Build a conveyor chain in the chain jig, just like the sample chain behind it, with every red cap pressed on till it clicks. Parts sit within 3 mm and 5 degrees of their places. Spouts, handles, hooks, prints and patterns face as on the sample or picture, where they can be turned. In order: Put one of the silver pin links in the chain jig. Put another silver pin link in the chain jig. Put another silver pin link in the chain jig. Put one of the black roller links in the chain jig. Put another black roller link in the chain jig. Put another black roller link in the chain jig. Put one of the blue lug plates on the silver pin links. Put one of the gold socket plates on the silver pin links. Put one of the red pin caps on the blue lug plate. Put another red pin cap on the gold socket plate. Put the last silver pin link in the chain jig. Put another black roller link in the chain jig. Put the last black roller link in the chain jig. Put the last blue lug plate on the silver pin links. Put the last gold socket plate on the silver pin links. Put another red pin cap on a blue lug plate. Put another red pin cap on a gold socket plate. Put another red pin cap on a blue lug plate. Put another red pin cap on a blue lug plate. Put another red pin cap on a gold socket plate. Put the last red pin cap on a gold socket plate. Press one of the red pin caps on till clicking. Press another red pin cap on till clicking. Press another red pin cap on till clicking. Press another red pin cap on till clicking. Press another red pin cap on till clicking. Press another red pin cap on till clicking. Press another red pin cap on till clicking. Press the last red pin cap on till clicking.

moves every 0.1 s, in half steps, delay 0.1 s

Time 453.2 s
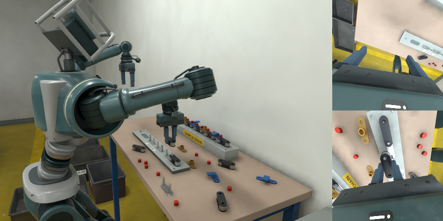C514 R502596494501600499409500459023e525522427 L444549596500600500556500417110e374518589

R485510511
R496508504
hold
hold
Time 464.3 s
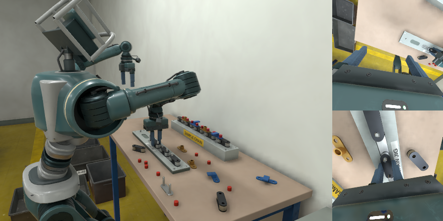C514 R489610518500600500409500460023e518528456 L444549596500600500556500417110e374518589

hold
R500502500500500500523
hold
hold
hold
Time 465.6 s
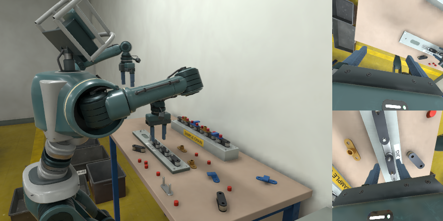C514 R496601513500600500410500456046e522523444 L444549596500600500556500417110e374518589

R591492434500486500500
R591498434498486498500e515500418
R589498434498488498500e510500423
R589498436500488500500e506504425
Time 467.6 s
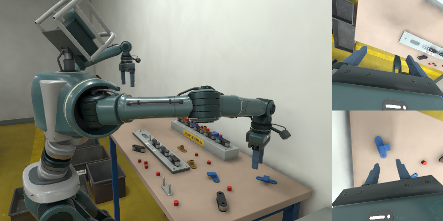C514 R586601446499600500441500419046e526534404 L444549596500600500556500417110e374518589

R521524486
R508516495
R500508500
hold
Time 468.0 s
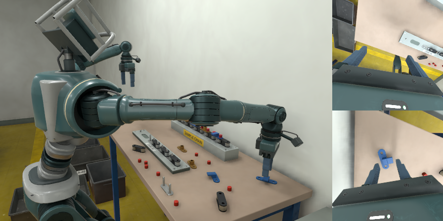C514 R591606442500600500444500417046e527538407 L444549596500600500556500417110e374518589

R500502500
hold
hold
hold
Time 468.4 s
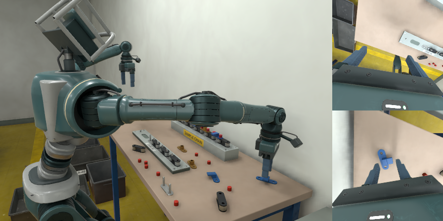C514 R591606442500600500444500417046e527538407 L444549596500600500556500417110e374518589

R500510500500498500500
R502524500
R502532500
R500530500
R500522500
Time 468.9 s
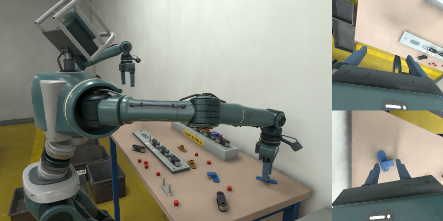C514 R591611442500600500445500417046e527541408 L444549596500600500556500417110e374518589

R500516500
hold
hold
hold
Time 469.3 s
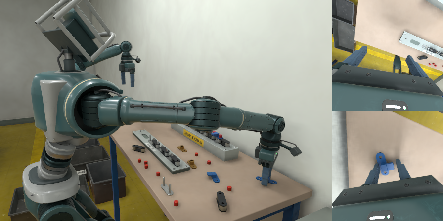C514 R591614442500600500445500417046e527542408 L444549596500600500556500417110e374518589

R500500500498500500460
R500500500498500500460
R500500500500500500460
R500500500500500500465
hold
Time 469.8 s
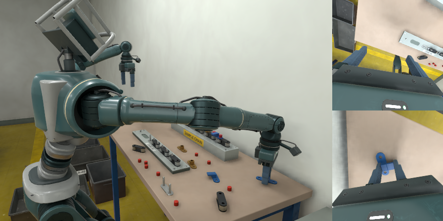C514 R591614442500600500445500417031e527542408 L444549596500600500556500417110e374518589

hold
R498488500
R498464500
R483442507500502500500e496462480
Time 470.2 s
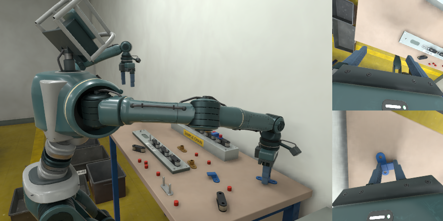C514 R591612442500600499445499417031e527540407 L444549596500600500556500417110e374518589

R459430519500508500500
R434436530500514500500
R419452537502516502500
R409472542500516502500
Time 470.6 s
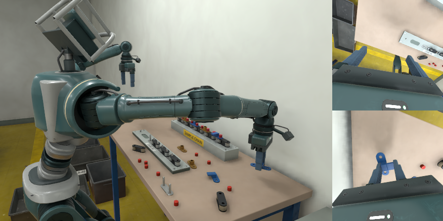C514 R581599447500600499439500421031e524531399 L444549596500600500556500417110e374519589

R405484544500516502500
R404492546500516500500
R402496546502516500500
R401500544500516502500e496486494
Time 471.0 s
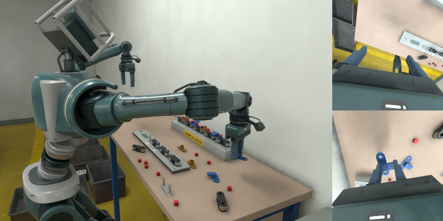C514 R561596456500600499430500428031e522529393 L444549596500600500556500417110e374519589

R403500544500516502500
R404502546500516502500
R401502544500516502500
R401502544500518500500
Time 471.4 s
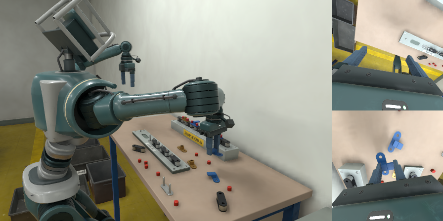C514 R543596464500600499423500436031e522527395 L444549596500600500556500417110e374518589

R403500544502518500500e507484534
R403500544502516502500
R403502544500516502500
R407504544500516502500
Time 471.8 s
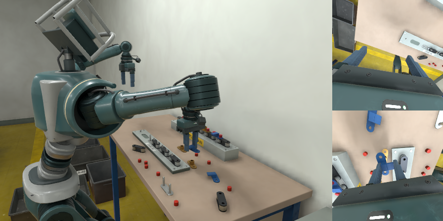C514 R520596475500600499415500447031e524524404 L444549596500600500556500417110e374518589

R415504539500514502500
R430508530500512500500
R452510522500510500500e503494540
R471510514e500492528
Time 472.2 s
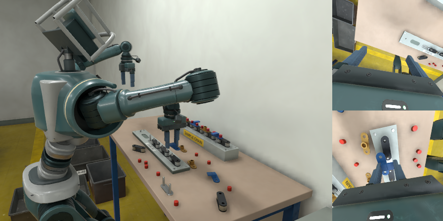C514 R504597482501600499411500455031e525522415 L444549596500600500556500417110e374518589

R488510505e501498510
R498508500
hold
hold
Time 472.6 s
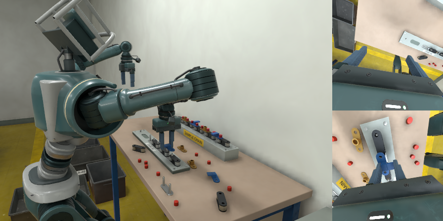C514 R502599483500600499410500456031e525522417 L444549596500600500556500417110e374518589

hold
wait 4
R500504500
R500510500502500500500
R498516500
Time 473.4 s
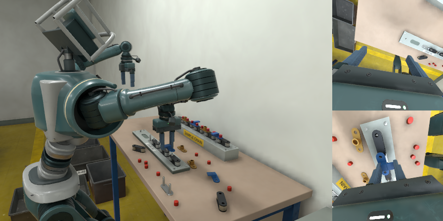C514 R502600483500600499410500456031e525522417 L444549596500600500556500417110e374518589

R498516500
R500514500
R502512500
R500512500
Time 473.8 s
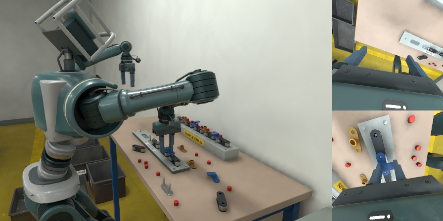C514 R502603483500600500410500456031e526524417 L444549596500600500556500417110e374518589

R500512500
hold
hold
hold
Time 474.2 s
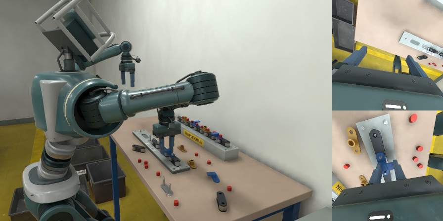C514 R502605483500600500410500456031e526525417 L444549596500600500556500417110e374518589

R500502500500500500513
hold
hold
hold
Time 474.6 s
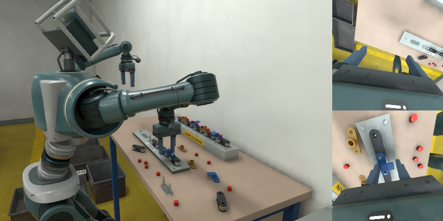C514 R502605483500600500410500457044e526525417 L444549596500600500556500417110e374518589

R502488500
R506470498500502500500
R526460494500506500500
R557464485500512500500
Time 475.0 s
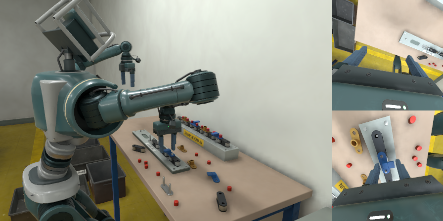C514 R504600483500600500409500458044e526523415 L444549596500600500556500417110e374518589

R581478479500518500500
R590494476500520500500
R582510477498518500500e497508470
R571526480498516500500e499510484
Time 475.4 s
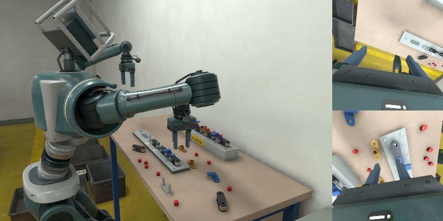C514 R521598478500600500404500470044e525524406 L444549596500600500556500417110e374518589

R551534486500512500500
R527536492500510500500
R510528497
R500518502
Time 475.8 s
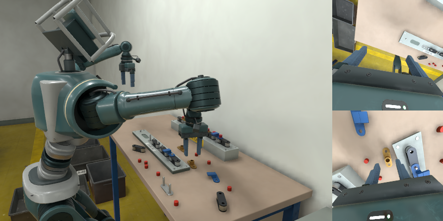C514 R528604476499600499403499477044e525527405 L444549596500600500556500417110e374519589

R500508502
R500504500
hold
hold
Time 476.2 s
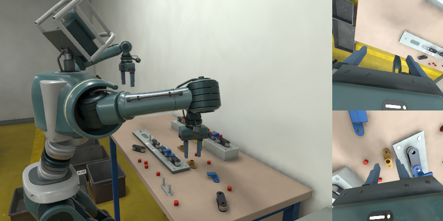C514 R528606476500600499403499477044e525528406 L444549596500600500556500417110e374519589

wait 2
R500500500500502500485
hold
R500500500500500500500
hold
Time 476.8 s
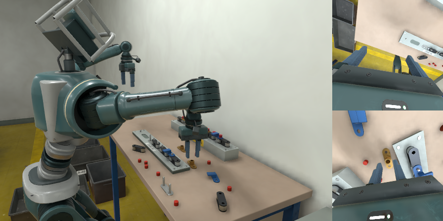C514 R528606476500600499402500478029e525528406 L444549596500600500556500417110e374519589

R500506500
R498518498
R498528498
R498530500
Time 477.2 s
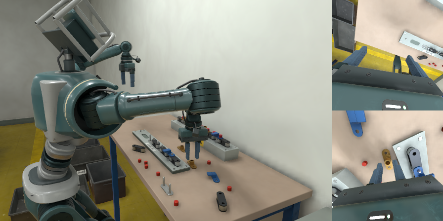C514 R528609476500600499403499478029e526529406 L444549596500600500556500417110e374519589

R500528500
R500520500
R500512500
hold
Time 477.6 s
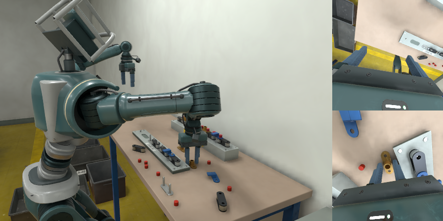C514 R528614476500600499402500478029e526531407 L444549596500600500556500417110e374519589

hold
hold
R500500500500502500471
hold
hold
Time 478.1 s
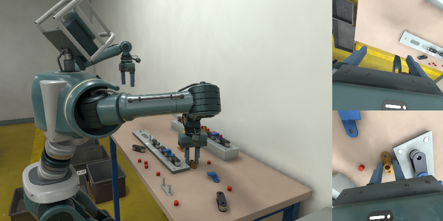C514 R528614476500600499402500479021e526531407 L444549596500600500556500417110e374519589

hold
hold
hold
R500488500
R500468502
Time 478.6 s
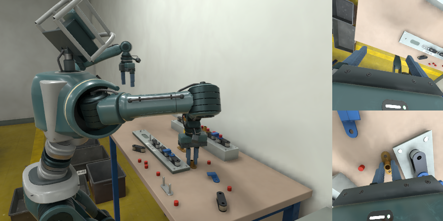C514 R528613476500600499402499479018e526531407 L444549596500600500556500417110e374519589

R493444509500498498500
R478428520500494498500e495462510
R461432537500490500500
R446450551500488502500
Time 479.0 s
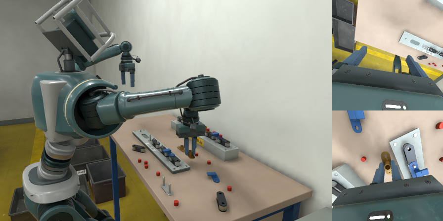C514 R523600480501600500403500475018e525525409 L444549596500600500556500417110e374519589

R437470560500488502500
R431484564500488500500
R427496564500488500500
R427500564500488500500e495490581
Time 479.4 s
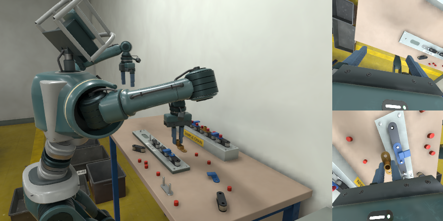C514 R510596493501600499406500466018e525522423 L444549596500600500556500417110e374519589

R433504562500488502500e491494581
R439504557500490502500e488496573
R450508546500492502500
R466510531500492500500
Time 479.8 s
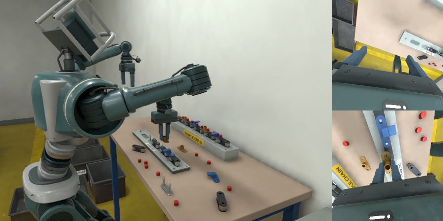C514 R497597505500600498409499459018e523521439 L444549596500600500556500417110e374518589

R481510518
R493510509
R500508502
hold
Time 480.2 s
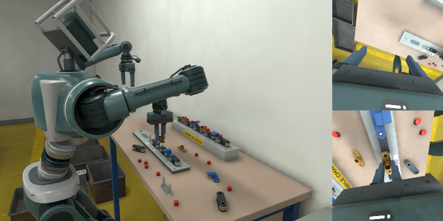C514 R495599507500600499409499458018e522522443 L444549596500600500556500417110e374518589

hold
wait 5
R498504500
R498510500502502500500
R498514500
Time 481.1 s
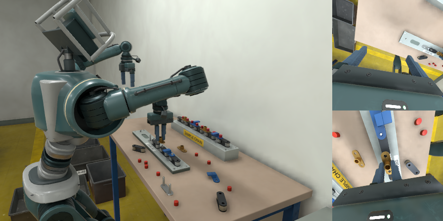C514 R494600507500600499409500458018e522523443 L444549596500600500556500417110e374518589

R500516500
R500514500
R500512500
R500512500
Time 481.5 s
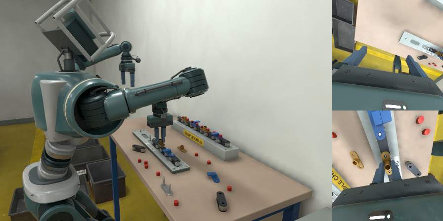C514 R495603507500600499409500458018e523524443 L444549596500600500556500417110e374518589

R500512500
hold
hold
R500502500500500500513
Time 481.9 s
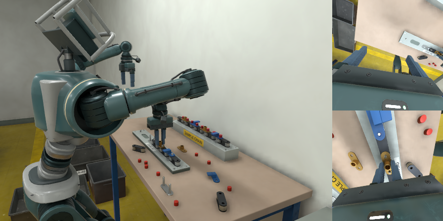C514 R494605507500600499409500458018e523525443 L444549596500600500556500417110e374518589

hold
hold
hold
R500496498
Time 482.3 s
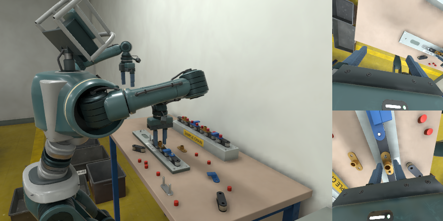C514 R494605507500600499409500458032e523525443 L444549596500600500556500417110e374518589

R505478492
R514462481
R535462457500498500500
R553474433
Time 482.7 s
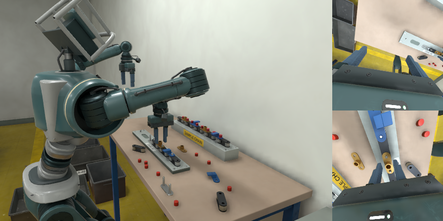C514 R496600504500600500409500458032e524522437 L444549596500600500556500417110e374518589

R564486420e510492403
R565496418500498500500e506498399
R565500418e500506402
R565500418
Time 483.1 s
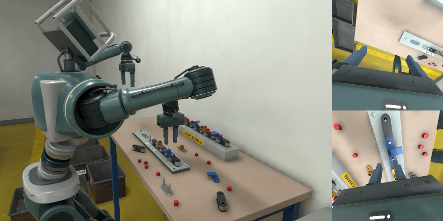C514 R509597488500600500410500457032e525522415 L444549596500600500556500417110e374518589

R565500416498498498500
R565500418
R565500418
R565500418500498500500e475516422
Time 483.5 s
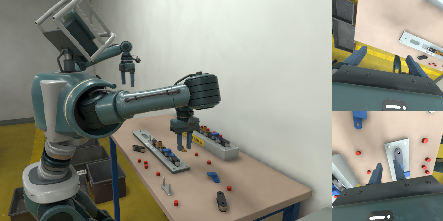C514 R523597471500600500410500456032e522526396 L444549596500600500556500417110e374519589

R565500418e472514426
R567500418e470516432
R565500416498498500500e471520440
R565500416e472518448
